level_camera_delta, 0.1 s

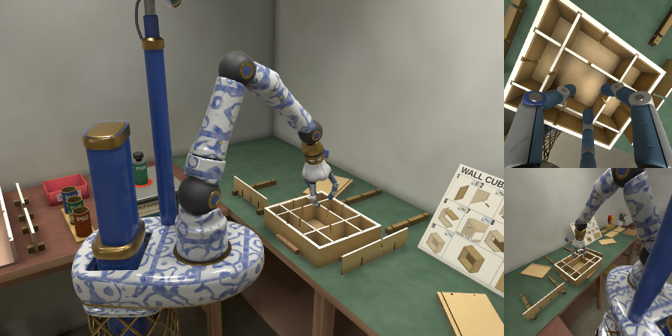R 222 696 1367, 19 97 16, 54 3 -84, 44, tips 0 -29 147, 27 16 147, -27 15 147. Base. Camera 838, 0 40 92, 100 1 0

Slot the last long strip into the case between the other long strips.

R540502460506499487487t500508498i491494496m509495496 B500500500
